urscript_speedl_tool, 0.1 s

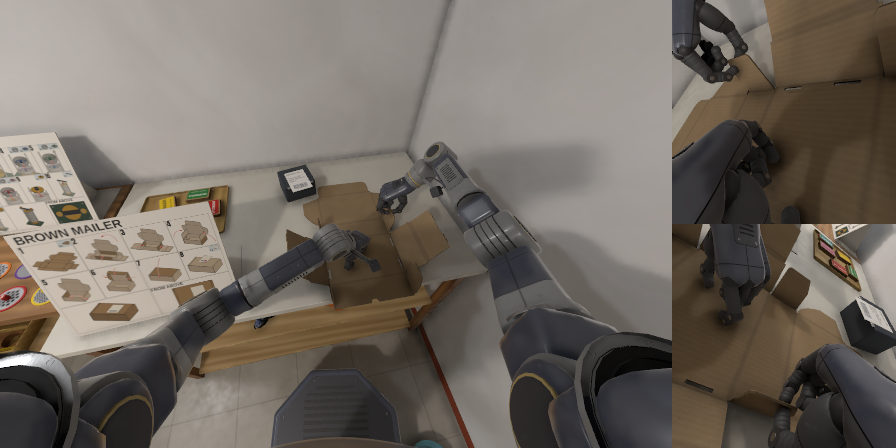R 180 572 520, 1 100 -3, -100 1 0, 0, tips 18 35 107, 19 52 108, 6 43 74, -10 40 66, -22 39 59. L 68 622 373, 0 100 0, -58 0 -82, 31, tips 15 -15 107, 16 -78 108, 6 -44 74, -10 -40 66, -21 -39 59. Base. Camera 622, 0 77 64, 100 0 0

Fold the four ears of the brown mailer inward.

speedl(in_tool([0.028, -0.002, -0.021, -0.04, -0.52, 0.00]), a=5) # right
rq_move(255) # right
set_thumb([0.005, 0.024, -0.019]) # right
set_index([0.009, -0.049, -0.034]) # right
set_middle([0.000, 0.000, 0.000]) # right
set_ring([0.000, 0.000, 0.000]) # right
set_little([0.000, 0.000, 0.000]) # right
speedl(in_tool([0.000, 0.000, 0.000, 0.00, 0.00, 0.00]), a=5) # left
rq_move(169) # left
set_thumb([0.000, 0.000, 0.000]) # left
set_index([0.000, 0.000, 0.000]) # left
set_middle([0.000, 0.000, 0.000]) # left
set_ring([0.000, 0.000, 0.000]) # left
set_little([0.000, 0.000, 0.000]) # left
set_base([0.000, 0.000, 0.00])
